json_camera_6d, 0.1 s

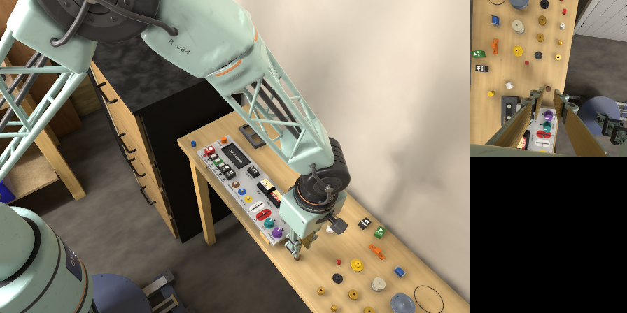R 172 232 917, 2 63 78, -82 46 -35, 29. Base. Camera 947, -2 -63 -78
{"arm": {"position": [0.172, 0.232, 0.917], "rotation": [0.573, 0.629, -0.525, -0.819, 0.456, -0.348], "gripper": 0.029}, "base": [0.000, 0.000, 0.000]}

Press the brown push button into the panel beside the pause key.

{"arm": {"position": [0.172, 0.239, 0.925], "rotation": [0.573, 0.628, -0.527, -0.819, 0.455, -0.348], "gripper": 0.029}, "base": [0.000, 0.000, 0.000]}
